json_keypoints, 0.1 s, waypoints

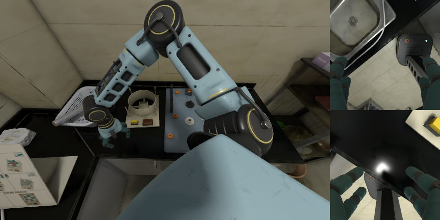R 419 -77 102, 0 0 -100, -19 -98 0, 64, tips 19 -41 131, 19 40 131, -19 40 131, -19 -40 131. L 231 393 329, 0 0 -100, 0 -100 0, 112, tips 19 66 131, 19 -66 131, -19 -66 131, -19 66 131. Base. Head -48 51. Camera 103 -55 599, 42 -47 -78, -74 -67 0
{"right": {"points": [419.7, -76.3, 221.5, 427.5, -35.2, 101.4, 411.3, -118.1, 101.7], "thumb": [18.6, -40.6, 131.2], "index": [18.6, 40.1, 131.2], "middle": [-18.6, 39.6, 130.8], "ring": [-18.6, -39.5, 131.0]}, "left": {"points": [231.3, 393.1, 449.4, 231.0, 327.0, 329.5, 231.0, 458.7, 329.3], "thumb": [18.6, 66.1, 131.0], "index": [18.6, -66.1, 131.0], "middle": [-18.6, -66.1, 131.0], "ring": [-18.6, 66.1, 131.0]}, "base": [0.0, 0.0, 0.000], "head": [-0.837, 0.896]}

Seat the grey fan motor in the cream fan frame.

{"right": {"points": [417.8, -118.5, 246.4, 425.8, -76.8, 126.5, 410.2, -159.7, 126.3], "thumb": [18.6, -41.1, 131.0], "index": [18.6, 40.0, 131.3], "middle": [-18.6, 39.1, 130.5], "ring": [-18.6, -39.8, 131.0]}, "left": {"points": [231.1, 392.2, 449.7, 231.0, 326.3, 329.7, 230.9, 458.0, 329.7]}, "head": [-0.830, 0.896]}
